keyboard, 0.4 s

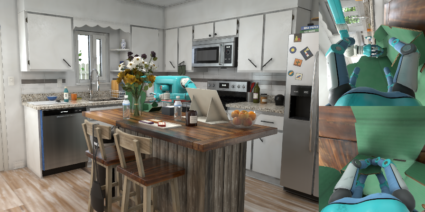R -285 366 3104, -16 98 -13, 99 16 -4, 3, tips 0 -8 123, 7 0 122, 0 8 123, -7 0 123. L -61 280 3016, -65 13 75, 55 76 35, 97, tips 0 56 123, 56 0 123, 0 -55 123, -55 0 123. Base. Camera 1340, 0 12 99, 100 0 0

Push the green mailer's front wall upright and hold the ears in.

R> x2 L> a1 f2
